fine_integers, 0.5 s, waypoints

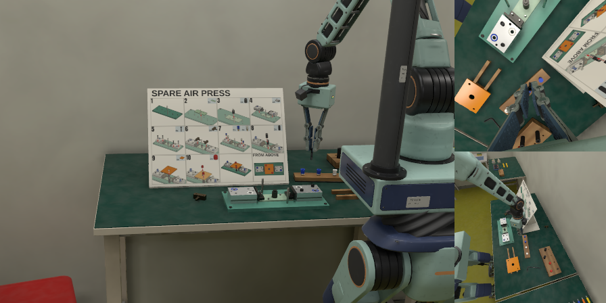R 437 125 126, 0 0 -100, 58 81 0, 8. Base. Camera -1107 630 649, 93 -15 -33, -15 -99 3
43693,12471,12565,9623,29861,21,846,0,0,0

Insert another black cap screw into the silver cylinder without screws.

37349,22285,12569,-2606,31305,135,0,1,-11,-3
